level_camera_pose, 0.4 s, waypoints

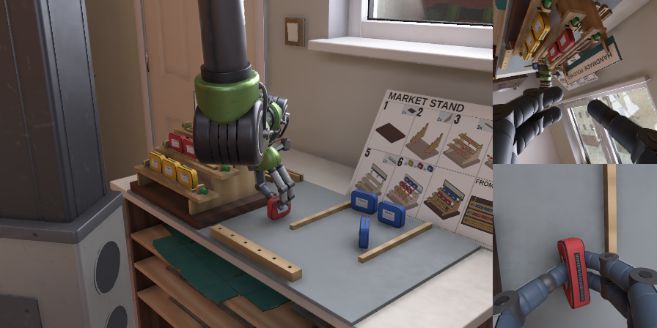R 62 504 1176, 32 95 -4, 64 -25 -73, 9, tips 0 -13 144, 12 13 146, -12 14 146. L -426 245 1410, 92 38 -10, 27 -41 87, 25, tips 0 22 146, 12 -20 147, -12 -20 147. Base. Camera 1419, -1 33 94, 100 3 0
R516626544532595496564475427009t500500500i500500500m500500500 L394561602592538490527459587025t500500500i500500500m500500500 B500500500

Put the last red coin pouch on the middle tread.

R503604541525596513591482462007t500501499i500499500m500499500
